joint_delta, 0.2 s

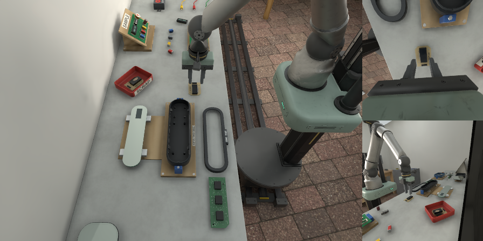R joints -25 25 -23 116 14 41 83, 485 47 55, 0 0 -100, 100 0 0, 34. Torso joints 506. Camera 533 724 709, 1 -59 -81, -100 -2 0

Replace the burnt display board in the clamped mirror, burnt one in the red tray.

R507514506499509487492500
